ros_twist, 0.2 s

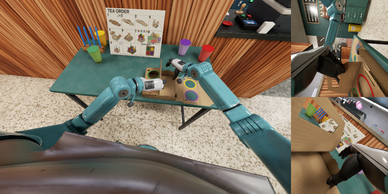R 639 -60 69, 28 20 -94, 77 54 35, 83, tips 16 -2 125, 21 96 125, 4 96 126. L 475 1 129, 72 -25 -65, -1 93 -37, 0, tips 15 -38 124, 21 -48 125, 4 -51 125. Base. Camera 147 13 533, 50 10 -86, 20 -98 0

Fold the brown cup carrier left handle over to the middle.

right_twist: {linear: {x: -0.063, y: -0.014, z: 0.097}, angular: {x: 0.00, y: -0.08, z: 0.44}}
right_gripper: {position: 0.083}
right_thumb: {thumb_x: 0.000, thumb_y: 0.000, thumb_z: 0.000}
right_index: {index_x: 0.000, index_y: 0.000, index_z: 0.000}
right_middle: {middle_x: 0.000, middle_y: 0.000, middle_z: 0.000}
left_twist: {linear: {x: 0.000, y: 0.000, z: 0.000}, angular: {x: 0.00, y: 0.00, z: 0.00}}
left_gripper: {position: 0.000}
left_thumb: {thumb_x: 0.000, thumb_y: 0.000, thumb_z: 0.000}
left_index: {index_x: 0.000, index_y: 0.000, index_z: 0.000}
left_middle: {middle_x: 0.000, middle_y: 0.000, middle_z: 0.000}
cmd_vel: {linear: {x: 0.000, y: 0.000}, angular: {z: 0.00}}
